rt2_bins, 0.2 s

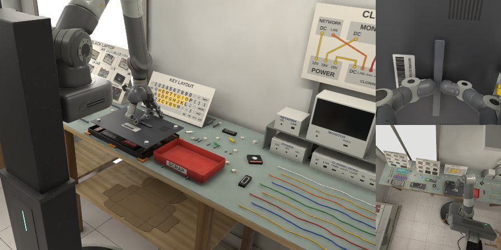R 457 80 80, 1 0 -100, 100 -4 1, 6, tips 0 -16 159, 30 107 170, 0 13 161, -30 107 170. Base. Camera -566 -876 768, 74 50 -45, 59 -81 6

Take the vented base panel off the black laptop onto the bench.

0 126 93 129 128 128 128 255 128 128 128 128 128 128 128 128 128 128 128 128 128 128 128
